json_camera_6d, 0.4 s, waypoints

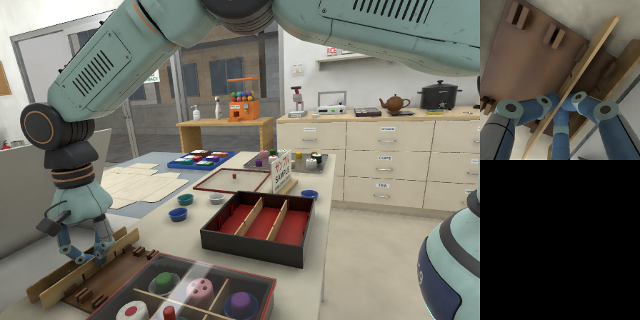R -272 183 466, 7 96 27, -91 -4 41, 0, tips 0 -9 146, 6 4 145, -4 4 145. Base. Camera 320, -7 -96 -27
{"arm": {"position": [-0.272, 0.183, 0.466], "rotation": [-0.405, 0.276, -0.872, -0.911, -0.044, 0.409], "gripper": 0.000, "thumb": [0.000, -0.009, 0.146], "index": [0.006, 0.004, 0.145], "middle": [-0.004, 0.004, 0.145]}, "base": [0.000, 0.000, 0.000]}

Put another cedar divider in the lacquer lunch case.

{"arm": {"position": [-0.267, 0.135, 0.457], "rotation": [-0.460, 0.272, -0.845, -0.885, -0.063, 0.461], "gripper": 0.025, "thumb": [0.000, 0.014, 0.131], "index": [-0.020, -0.012, 0.123], "middle": [0.021, -0.012, 0.122]}, "base": [0.000, 0.000, 0.000]}
